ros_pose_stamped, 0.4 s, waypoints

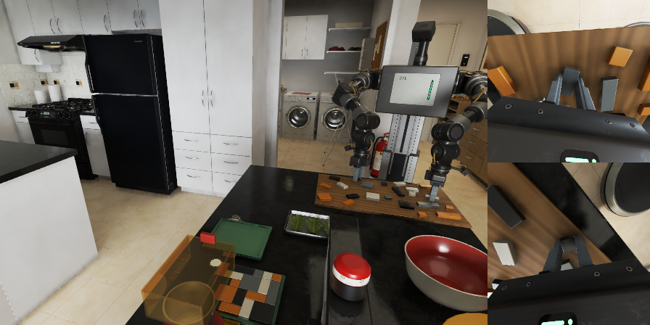R 598 -149 933, 0 0 -100, -95 30 0, 25. L 629 166 932, 0 0 -100, 100 -2 0, 25. Base. Camera 1939 39 1496, -78 -50 -36, -54 84 0
right_pose: {position: {x: 0.5982, y: -0.1494, z: 0.9334}, orientation: {x: 0.592, y: -0.806, z: 0.002, w: 0.001}}
right_gripper: {position: 0.0249}
left_pose: {position: {x: 0.6295, y: 0.1659, z: 0.9320}, orientation: {x: 0.715, y: 0.699, z: 0.000, w: 0.001}}
left_gripper: {position: 0.0249}
base: {forward: 0.0000, left: 0.0000, turn_left: 0.000}

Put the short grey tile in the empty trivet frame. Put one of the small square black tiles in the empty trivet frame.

right_pose: {position: {x: 0.5974, y: -0.1505, z: 0.9504}, orientation: {x: 0.591, y: -0.806, z: 0.002, w: 0.001}}
right_gripper: {position: 0.0209}
left_pose: {position: {x: 0.6283, y: 0.1667, z: 0.9521}, orientation: {x: 0.715, y: 0.699, z: 0.000, w: 0.001}}
left_gripper: {position: 0.0211}
